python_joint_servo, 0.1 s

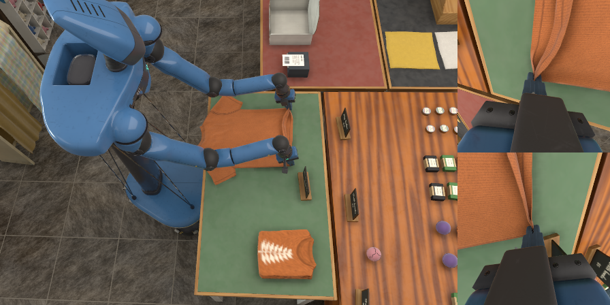R joints -11 37 67 -1 -86 -88, 703 -99 42, 31 5 -95, 94 14 31, 2. L joints 1 35 70 2 -87 -98, 703 213 42, 30 -4 -95, -94 13 -31, 4. Torso joints 619. Base. Camera 507 -840 1699, -6 43 -90, 100 4 -5
right.servo_j([-0.188, 0.643, 1.168, -0.009, -1.493, -1.529])
right.gripper.move(0.002)
left.servo_j([0.012, 0.613, 1.221, 0.043, -1.525, -1.716])
left.gripper.move(0.004)
torso.move(0.619)
base.move(0.000, 0.000, 0.000)

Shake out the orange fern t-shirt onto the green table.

right.servo_j([-0.183, 0.734, 0.995, -0.008, -1.470, -1.533])
right.gripper.move(0.000)
left.servo_j([0.009, 0.689, 1.077, 0.039, -1.502, -1.715])
left.gripper.move(0.006)
